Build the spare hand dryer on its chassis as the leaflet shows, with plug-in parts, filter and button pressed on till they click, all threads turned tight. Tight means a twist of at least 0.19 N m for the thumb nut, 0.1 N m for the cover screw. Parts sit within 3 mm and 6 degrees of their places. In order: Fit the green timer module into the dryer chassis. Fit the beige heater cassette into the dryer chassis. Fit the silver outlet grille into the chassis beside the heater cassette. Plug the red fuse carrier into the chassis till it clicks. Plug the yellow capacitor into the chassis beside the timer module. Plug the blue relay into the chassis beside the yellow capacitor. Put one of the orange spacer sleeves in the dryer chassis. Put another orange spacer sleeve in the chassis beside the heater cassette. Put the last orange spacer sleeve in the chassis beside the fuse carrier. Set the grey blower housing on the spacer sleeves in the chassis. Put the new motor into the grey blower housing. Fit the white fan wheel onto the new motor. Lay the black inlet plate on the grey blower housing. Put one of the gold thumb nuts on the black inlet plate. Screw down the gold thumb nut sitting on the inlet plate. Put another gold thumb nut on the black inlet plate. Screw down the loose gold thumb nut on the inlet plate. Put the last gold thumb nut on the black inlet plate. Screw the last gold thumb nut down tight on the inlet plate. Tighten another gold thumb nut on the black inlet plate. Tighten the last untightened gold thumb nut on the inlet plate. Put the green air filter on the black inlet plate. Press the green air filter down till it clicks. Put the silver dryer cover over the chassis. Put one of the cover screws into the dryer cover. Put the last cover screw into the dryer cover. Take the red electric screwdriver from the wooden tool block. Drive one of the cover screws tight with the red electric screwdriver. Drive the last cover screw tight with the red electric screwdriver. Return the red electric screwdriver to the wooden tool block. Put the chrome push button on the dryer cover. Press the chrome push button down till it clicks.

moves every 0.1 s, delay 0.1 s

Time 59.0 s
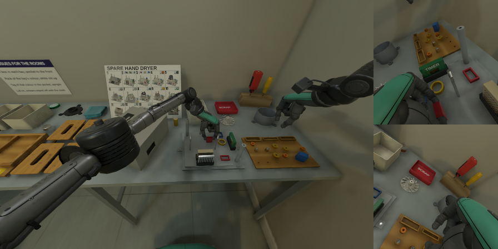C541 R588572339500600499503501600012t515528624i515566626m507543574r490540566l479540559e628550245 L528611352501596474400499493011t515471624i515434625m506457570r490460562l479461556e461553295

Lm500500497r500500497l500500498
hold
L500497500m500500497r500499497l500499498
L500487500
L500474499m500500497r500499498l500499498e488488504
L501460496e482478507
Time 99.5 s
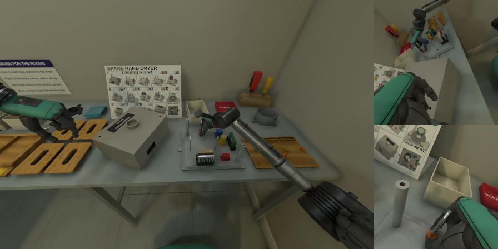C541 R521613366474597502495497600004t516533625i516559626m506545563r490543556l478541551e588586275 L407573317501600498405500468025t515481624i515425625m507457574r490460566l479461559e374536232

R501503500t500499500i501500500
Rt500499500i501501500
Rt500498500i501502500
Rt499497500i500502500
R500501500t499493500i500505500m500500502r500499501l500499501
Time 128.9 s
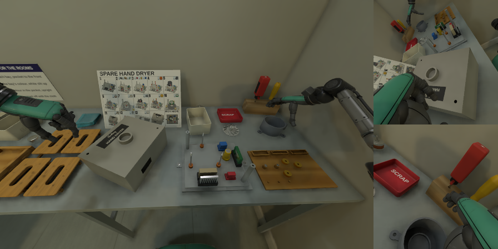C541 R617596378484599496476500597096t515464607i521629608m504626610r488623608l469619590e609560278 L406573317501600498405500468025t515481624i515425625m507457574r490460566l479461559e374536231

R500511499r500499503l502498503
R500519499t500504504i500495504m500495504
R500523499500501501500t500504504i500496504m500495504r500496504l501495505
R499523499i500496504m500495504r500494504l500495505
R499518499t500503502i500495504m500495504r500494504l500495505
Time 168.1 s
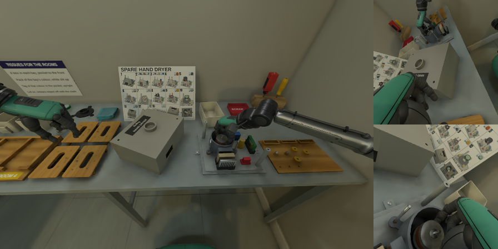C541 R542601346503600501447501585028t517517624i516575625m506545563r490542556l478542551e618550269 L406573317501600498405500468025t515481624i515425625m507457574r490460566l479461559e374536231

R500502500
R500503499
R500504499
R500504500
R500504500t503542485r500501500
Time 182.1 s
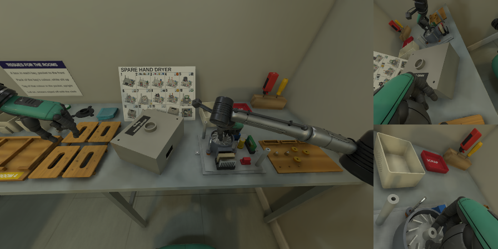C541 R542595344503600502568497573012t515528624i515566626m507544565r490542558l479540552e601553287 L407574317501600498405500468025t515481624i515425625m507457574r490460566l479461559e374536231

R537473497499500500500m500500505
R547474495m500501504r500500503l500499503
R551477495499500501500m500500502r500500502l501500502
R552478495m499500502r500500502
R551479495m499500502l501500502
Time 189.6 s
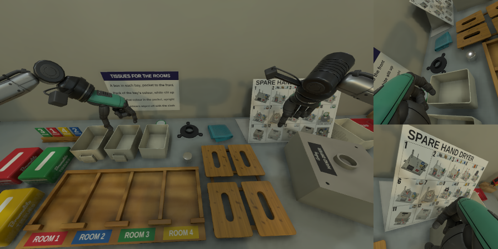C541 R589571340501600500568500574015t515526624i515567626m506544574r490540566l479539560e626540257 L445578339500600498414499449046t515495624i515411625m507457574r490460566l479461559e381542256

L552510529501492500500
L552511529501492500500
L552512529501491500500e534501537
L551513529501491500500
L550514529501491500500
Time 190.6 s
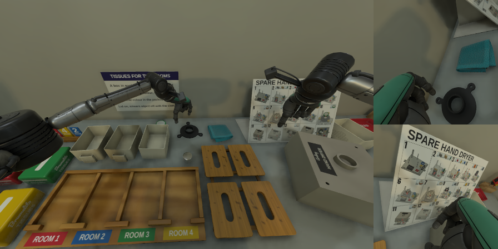C541 R589572340501600500568500574015t515526624i515567626m506544574r490540566l479539560e626540257 L501597371500600499434499425046t515495624i515411625m507457574r490460566l479461559e425549294

L522534514501496501500e530509506
L508527507
L500516502
hold
hold
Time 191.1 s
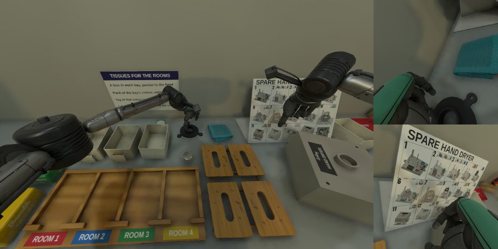C541 R589571340501600500568500574015t515526624i515567626m506544574r490540566l479539560e626540257 L507608375499600499437499423046t515495624i515411625m507457574r490460566l479461559e434552296

hold
L497506499501499500500t500497500i500504500
L494513498t500494500i500507500
L493517498500499500500t501478499i502522499m500500498r500500498l500500498
L495517498t500497500i500504500m499500500r499500500l500501500
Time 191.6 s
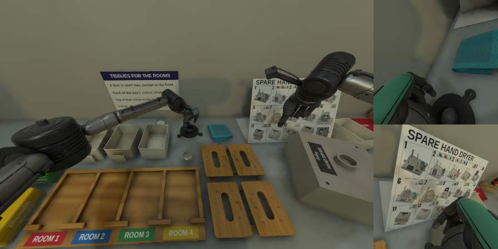C541 R589571340501600500568500574015t515526624i515567626m506544574r490540566l479539560e626540257 L505613374499600500438499422034t515488624i515420625m507457574r490460566l479460559e432554295

L497515499500499500500t500504500i500495500m500500501r500500501
L498510499r500500501l500500501
L499508499t500507500
Lt500502500
hold
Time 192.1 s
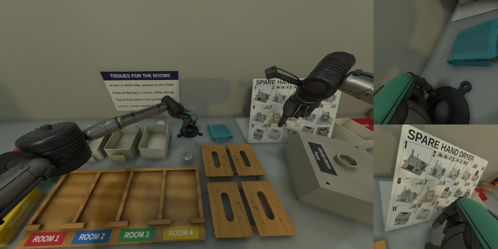C541 R589571340501600500568500574015t515526624i515567626m506544574r490540566l479539560e626540257 L504617374499600500438499421041t515492624i515416625m507457574r490460566l479461559e432556294

Lt500499500
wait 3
L500500499
hold
L500500500
hold
hold
Lt500495500i500506500
hold
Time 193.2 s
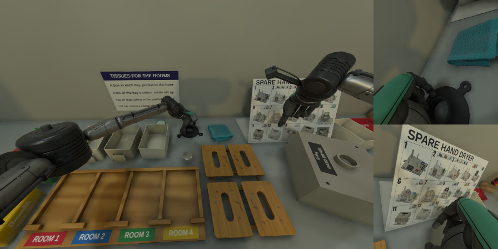C541 R589571340501600500568500574015t515526624i515567626m506544574r490540566l479539560e626540257 L504617374499600500438499421040t515491624i515416625m507457574r490460566l479461559e432556294

Li500506500
Lt500496500i500505500
Li500505500
Lt500496500i500499500
Li500504500
Lt501485498i502515498m500500497r500500498l500500498
Lt502475495i503526494r500500497
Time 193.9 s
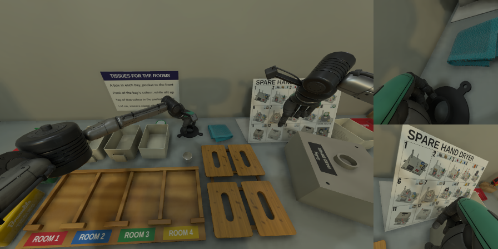C541 R589571340501600500568500574015t515526624i515567626m506544574r490540566l479539560e626540257 L504617374499600500438499421030t515485624i515423625m507457574r490460566l479461559e432556294

Lt502472493i503528492m500500497r500500497l501500497
Lt502470493i503529492m500500497r500500497
Lm500500497r500500497l501499498
Li505529492m500500497r500500497l501499498
Lm500500497r500500497l500500498
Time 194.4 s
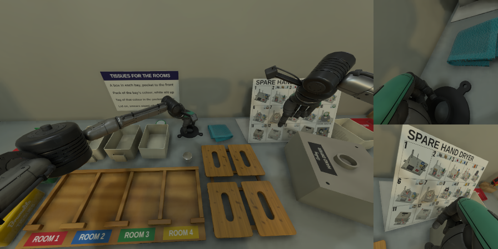C541 R589571340501600500568500574015t515526624i515567626m506544574r490540566l479539560e626540257 L504617374499600500438499421027t515484624i514426625m507457569r490460561l479460555e432556294

Lm500500497l500500498
L502494497m500500497r500499497l500500498
L504485493
L508471486500501500500m500499498l500499498
L512460477500502500500e488481501
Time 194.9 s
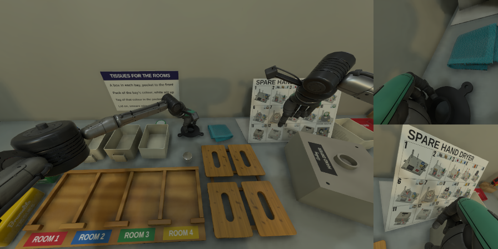C541 R589571340501600500568500574015t515526624i515567626m506544574r490540566l479539560e626539257 L505613372499600500438499421028t514484624i516426625m507456565r490459558l479460552e431555294

L515454471499502500500t503470492m500499498r499499499e488478501
L517453468499503500500e491479501
L518454467499503500500
L518454467499503500500r500499499l500499500
L515461471
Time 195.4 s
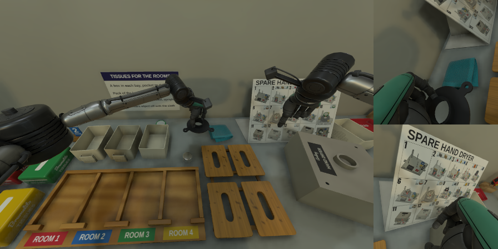C541 R589572340501600500568500574015t515526624i515567626m506544574r490540566l479539560e626540257 L514590357499600500435500424028t515483624i516425625m507455563r490458557l478459551e426546295

L512470478499502500500
L508482487
L503492494t504471493r500499500
L500498499500500500500
hold
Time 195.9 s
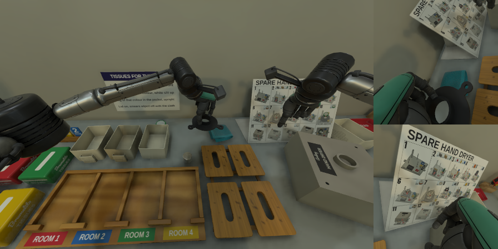C541 R589572340501600500568500574015t515526624i515567626m506544574r490540566l479539560e626540257 L519579349499600499433499426028t515483624i516425625m507455563r490457556l478458551e426541295

hold
B498499500
B494495500
L501499499 B488490500
B482486500
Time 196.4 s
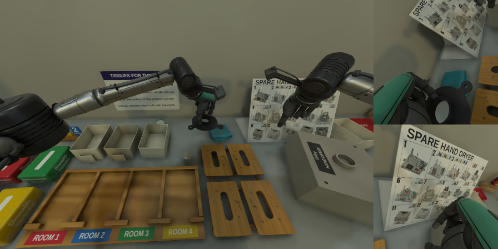C541 R589572340501600500568500574015t515526624i515567626m506544574r490540566l479539560e626539257 L519579349500600499433499425028t516483624i516425625m507455563r490457556l478458551e426540295

B476482501
B470477501
B466474501
B463471500
B460469500
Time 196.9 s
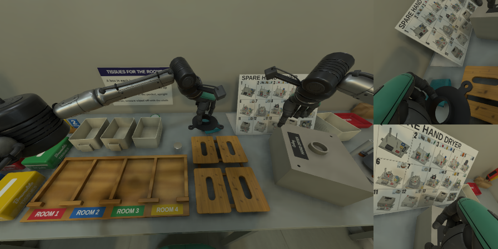C541 R589572340501600500568500574015t515526624i515567626m506544574r490540566l479539560e626540257 L519579349500600499433499426028t516483624i516425625m507455563r490457556l478458551e426540295

B458467501
B457467501
B457467501
B458468501
B460469501
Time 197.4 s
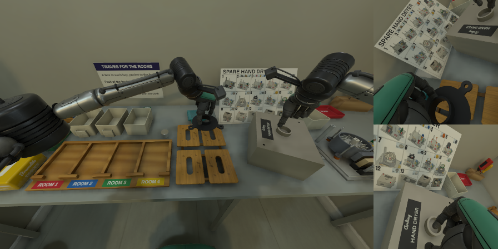C541 R589572340501600500568500574015t515526624i515567626m506544574r490540566l479539560e626540257 L519579349499600499433499426028t516483624i516425625m507455563r490457556l478458551e426541296

B463471501
B467474501
B471478500
B476482500
B482486500
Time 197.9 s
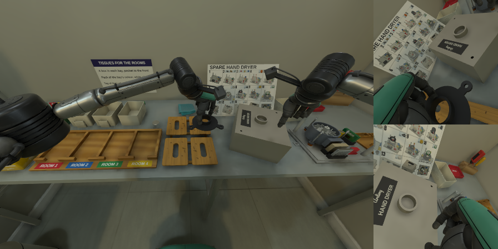C541 R589572340500600500568500574015t515526624i515567626m506544574r490540566l479539560e626540257 L519579349499600499433499426028t516483624i516425625m507455563r490457556l478458551e426541296

B488491500
hold
B499497500
B501493500
B501486501
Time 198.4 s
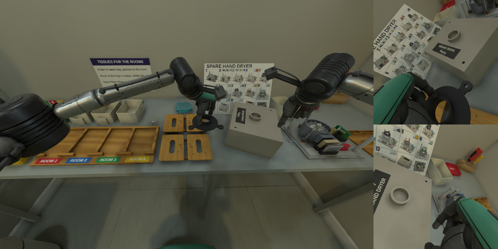C541 R589571340501600500568500574015t515526624i515567626m506544574r490540566l479539560e626540257 L519579349500600499433499426028t516483624i516425625m507455563r490457556l478458551e426540295

B502480500
B502474500
B502468500
B502463501
B503458500
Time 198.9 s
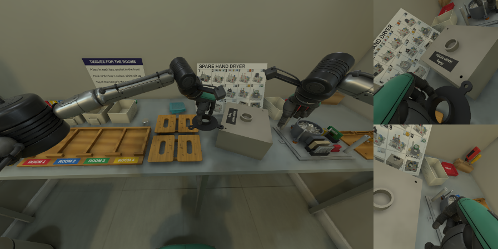C541 R589571340501600500568500574015t515526624i515567626m506544574r490540566l479539560e625540257 L519579349500600499433499426028t516483624i516425625m507455563r490457556l478458551e424541295

B504454500
B504449500
B504446500
B504443500
B504440500
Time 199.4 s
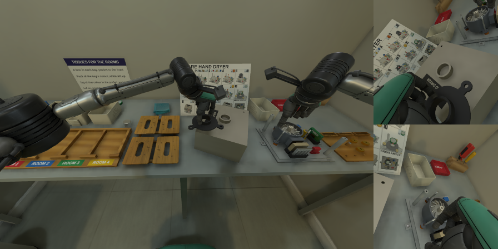C541 R589572340501600500568500574015t515526624i515567626m506544574r490540566l479539560e623540256 L519579349499600499433499426028t516483624i516425625m507455563r490457556l478458551e423541295

B504438500
B505437500
B505436501
B505436501
B504437500
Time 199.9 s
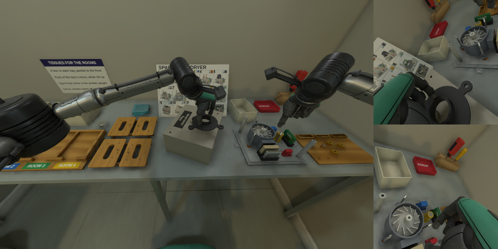C541 R589572340501600500568500574015t515526624i515567626m506544574r490540566l479539560e623540256 L519579349499600499433499426028t516483624i516425625m507455563r490457556l478458551e423540295

B504438500
B504439500
B505442500
B504445500
B504449500
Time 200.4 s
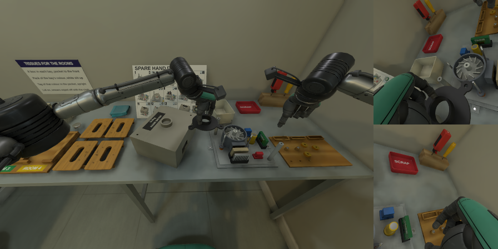C541 R589572340500600500568500574015t515526624i515567626m506544574r490540566l479539560e623540257 L519579349499600499433499426028t516483624i516425625m507455563r490457556l478458551e423541295

B503453500
B503457500
B503462500
B503467500
B502473500
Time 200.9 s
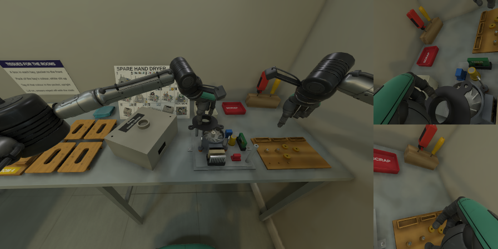C541 R589572340500600500568500574015t515526624i515567626m506544574r490540566l479539560e624540257 L519579349499600499433499426028t516483624i516425625m507455563r490457556l478458551e424541295

B501478501
B501485500
B501491500
hold
hold
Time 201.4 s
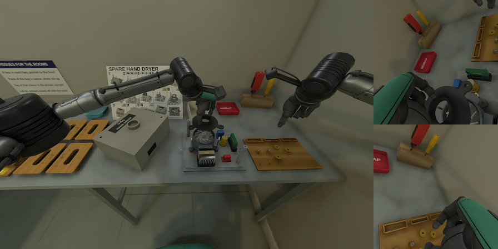C541 R589572340500600500568500574015t515526624i515567626m506544574r490540566l479539560e626540257 L519579349499600499433499426028t516483624i516425625m507455563r490457556l478458551e426540295

hold
hold
hold
hold
hold
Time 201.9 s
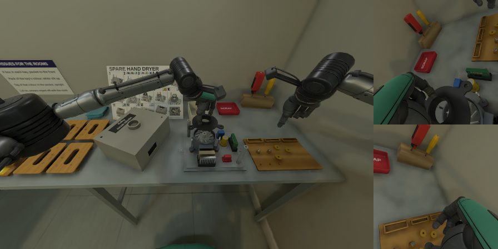C541 R589572340501600500568500574015t515526624i515567626m506544574r490540566l479539560e626540257 L519579349499600499433499426028t516483624i516425625m507455563r490457556l478458551e426541295

hold
L502510498
L504521497500501500500
L505526496
L505523497500501500500
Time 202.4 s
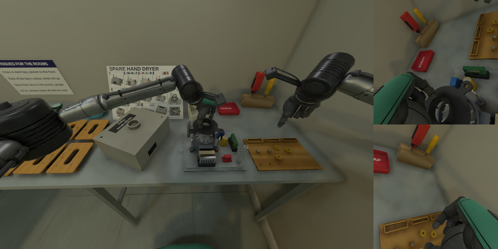C541 R589572340501600500568500574015t515526624i515567626m506544574r490540566l479539560e626540257 L520585348499600499433499426028t516483624i516425625m507455563r490457556l478458551e426543295

L503514498
hold
hold
Lt504471493
hold
L499500500
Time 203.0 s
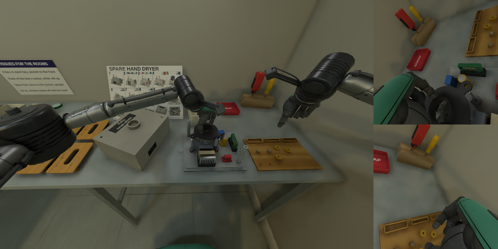C541 R589572340501600500568500574015t515526624i515567626m506544574r490540566l479539560e626540257 L521590348499600499432499427028t516483624i516425625m507455563r490457556l478458551e427546295

L498500501501499500500
L498501501
L499503500
L499505499
L500505499
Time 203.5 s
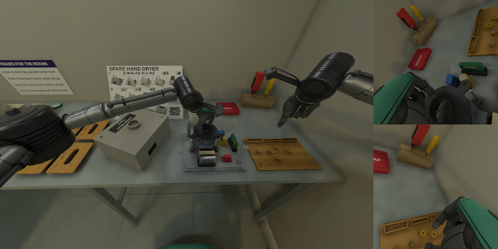C541 R589572340501600500568500574015t515526624i515567626m506544574r490540566l479539560e626540257 L520590348499600500433499426028t518484624i516426625m507455563r490457556l478458551e426546295

L500504500t501471493
L500505500
L500499500
hold
hold
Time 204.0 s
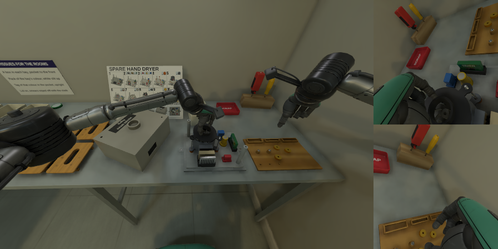C541 R589572340501600500568500574015t515526624i515567626m506544574r490540566l479539560e626540257 L520591348499600500433499426028t517484624i516426625m507455563r490457556l478458551e427547295

hold
hold
hold
L500499500
L500498500
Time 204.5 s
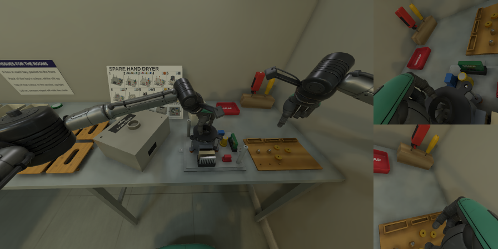C541 R589572340501600500568500574015t515526624i515567626m506544574r490540566l479539560e626540257 L520591348499600500433499426028t517484624i516426625m507455563r490457556l478458551e426547295

hold
Lt501471493i503529491
hold
L500499500
hold
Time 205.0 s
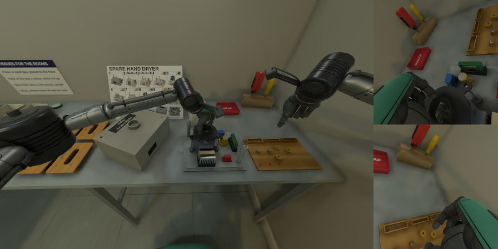C541 R589572340501600500568500574015t515526624i515567626m506544574r490540566l479539560e626540257 L520591348499600500433499426028t517484624i516426625m507455563r490457556l478458551e426547295

L499499500500501500500
L499499500500502500500
L500501501500502500500
L500503500
L500504500
L500504500
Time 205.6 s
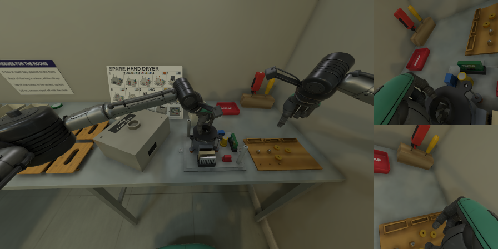C541 R589572340501600500568500574015t515526624i515567626m506544574r490540566l479539560e626540257 L520592348499600500431499428028t517484624i516426625m507455563r490457556l478458551e426547295

L500504500
L500505499
L500505499
L500505500t500471493
L500504500
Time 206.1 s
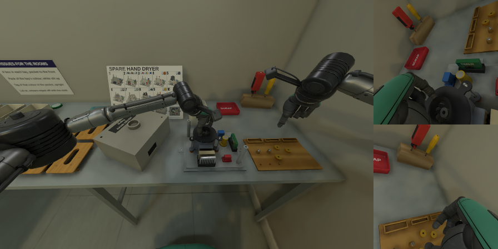C541 R589572340501600500568500574015t515526624i515567626m506544574r490540566l479539560e626540257 L520594348499600500431499428028t517484624i516426625m507455563r490457556l478458551e426549294

L500504499
hold
L500499500
hold
L499500500
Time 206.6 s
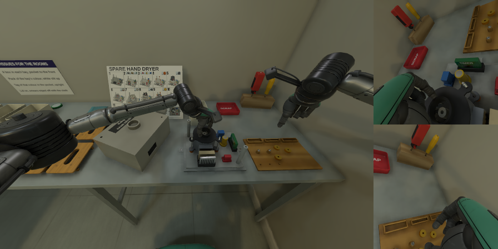C541 R589572340501600500568500574015t515526624i515567626m506544574r490540566l479539560e626540257 L520595348499600500431499427028t515483624i516426625m507455563r490457556l478458551e427549295

L499500500
hold
hold
hold
L499500500500500499500
L499500500499499498500
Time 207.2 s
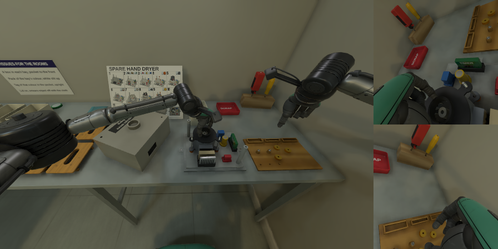C541 R589572340501600500568500574015t515526624i515567626m506544574r490540566l479539560e626540257 L520595348499600500431499427028t516483624i516426625m507455563r490457556l478458551e426549295

L499501500499499498500
L499503500499499498500
hold
hold
L500500500
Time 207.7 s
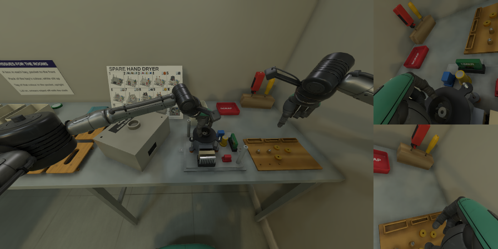C541 R589572340501600500568500574015t515526624i515567626m506544574r490540566l479539560e626540257 L520596348502600498432500426028t515483624i516425625m507455563r490457556l478458551e426550294

hold
Lt503471493
hold
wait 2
L500499500501499500500
L500498499
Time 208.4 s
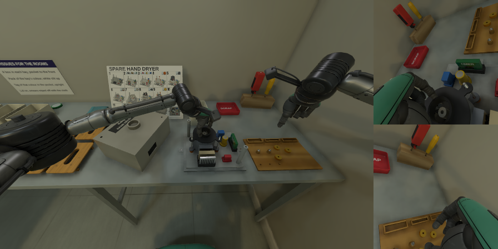C541 R589572340501600500568500574015t515526624i515567626m506544574r490540566l479539560e626540257 L520595348502600498432500426028t515483624i516425625m507455563r490457556l478458551e426550294

L500498499500499500500
L500499500
L501500500
L500502500
L500503500
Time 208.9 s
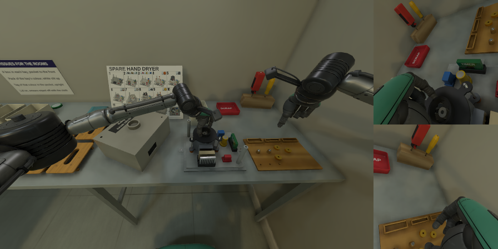C541 R589572340501600500568500574015t515526624i515567626m506544574r490540566l479539560e626540257 L520595348501600498434500425028t515483624i516426625m507455563r490457556l478458551e426549294

L500503500
L500502499
hold
hold
hold
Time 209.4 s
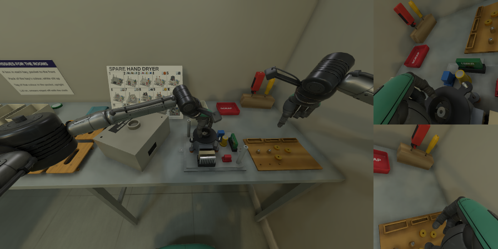C541 R589572340501600500568500574015t515526624i515567626m506544574r490540566l479539560e626540257 L520596348501600498433500425028t515483624i516425625m507455563r490457556l478458551e426550294

R502503500500494500500t500495500i500505499 L500502500t502485498i501515497
R503507501500486500500t500491500i500509499 Lt500499500i500500501
R506511501500478500500i500508500 Lt500501500i500499500
R508514501500472500500 L500503500t500501500i500498500
R509516502500469501500 Lt500501500
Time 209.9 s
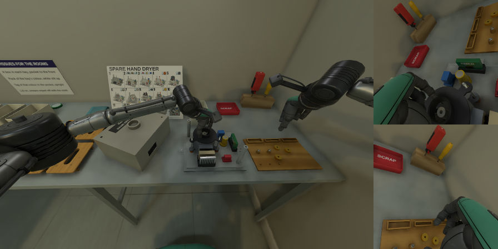C541 R591575340501600500548500588027t515518624i515576625m506544574r490540566l479539560e628539251 L520596348502600499433500425031t515485624i516424626m507455563r490457556l478458551e426550294

R509517502500468501500 L499501500t500502500i500498500
R509517502501468501500 L497492499t500508500i500491500m500501504r500502503l501502502
R509516502501468501500 L493482499i500490500m500502507r500501503l500501503
R509516502501468500500 L478474497t500504500i500494500m500501509r500502507l501502505
R509516502501468500500 L461473495t500499500i499500500r500501505l500500504
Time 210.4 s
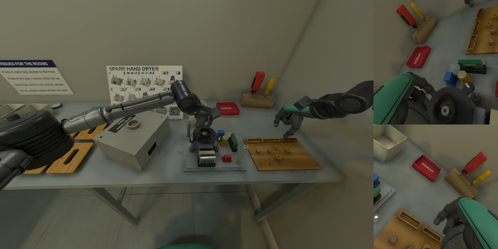C541 R596585341501600499485501599028t515517624i515576625m506544574r490540566l479539560e630536239 L516590347501600499433500425042t515493624i516414626m507457569r490459560l478460554e422548293

R509516502501468500500 L449477494m500499504r500500504l500501502e458489483
R509516502500468500500 L445482494500500500500r500500502l500500502
R509517502500468500500 L443486494m500500502r500500502
R509517502501468500500 L443489493
R509517502501467500500 L443491493500500501500l500500501
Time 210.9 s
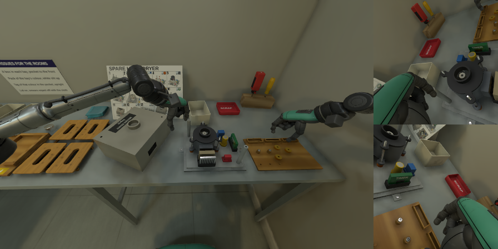C541 R601594342501600500432501574028t515517624i515576625m506544574r490540566l479539560e630539244 L488580343502600499434501425039t515491624i515416626m507457574r490459565l478460558e400544280

R509517502500467500500 L442493493r500501501e465493466
R509517502500468500500e491512529 L442494493
R509517502500468500500e488512530 L442494493l501500501
R509515502501468499500e486513532 L442494493
R508516501500469499500e484512532 L442495493499500501500
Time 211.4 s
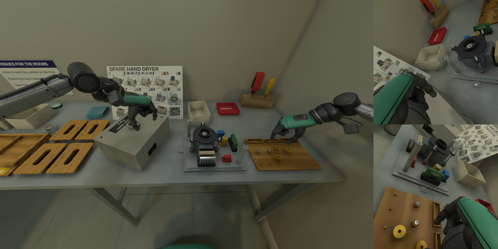C541 R605604344500600500403500522028t515517624i515576625m506544574r490540566l479539560e624547260 L457577340502600500434501425039t515491624i515416626m507457574r490460566l479460559e383541261

R506513501500476500500 L443496493l500501501
R504508502500483500500 L443496494
R503504501500491499500 L443496494
L443496493
R500500499 L444497493
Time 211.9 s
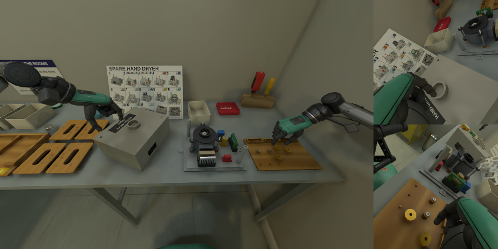C541 R607607344500600500400500495028t515517624i515576625m506544574r490540566l479539560e619549268 L429575336501600499434500425039t515491624i515416626m507457574r490460566l478461560e377539246

L447497494500500501500
L459498495
L472499497
L486500499
L496500500
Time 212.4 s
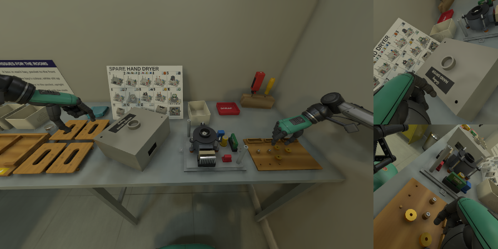C541 R607607344501600500400501496028t515517624i515576625m506544574r490540566l479539560e619549268 L407574333501600499434500425039t515491624i515416626m507457574r490460566l478461560e375537236

hold
hold
R500508501t500505500i500495500
R501516501501500500500
R500517501i500495500
R501512501t500504500i500494500
